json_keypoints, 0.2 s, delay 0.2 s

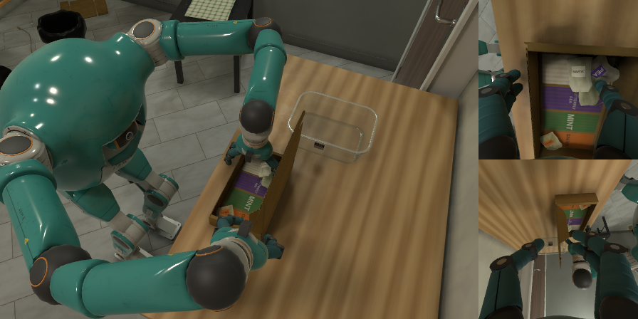R 613 -152 202, -8 62 -78, -99 -11 2, 43, tips 0 -31 145, 12 29 147, -12 30 146. L 498 91 24, -6 12 -99, 100 9 -5, 116, tips 0 67 145, 12 -65 147, -12 -65 147. Base. Camera 717 -402 818, -27 51 -82, 88 47 1
{"right": {"points": [622.9, -226.0, 295.4, 644.7, -148.4, 201.1, 581.7, -155.1, 202.3], "thumb": [0.0, -30.7, 145.2], "index": [11.5, 29.5, 146.7], "middle": [-11.5, 29.9, 146.5]}, "left": {"points": [505.4, 76.8, 143.4, 565.7, 97.0, 21.1, 430.8, 85.4, 27.9], "thumb": [0.0, 67.4, 145.2], "index": [11.5, -65.5, 146.6], "middle": [-11.5, -65.1, 146.6]}, "base": [0.0, 0.0, 0.000]}

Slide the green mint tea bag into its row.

{"right": {"points": [623.1, -226.0, 295.4, 645.0, -148.3, 201.1, 581.8, -155.0, 202.3], "thumb": [0.0, -31.4, 145.4], "index": [11.5, 29.2, 146.7], "middle": [-11.5, 30.0, 146.4]}, "left": {"points": [500.5, 59.0, 142.6, 560.6, 78.2, 20.2, 426.1, 66.6, 27.0], "thumb": [0.0, 67.2, 145.2], "index": [11.5, -65.3, 146.5], "middle": [-11.5, -64.5, 146.6]}, "base": [-0.1, -0.2, 0.000]}
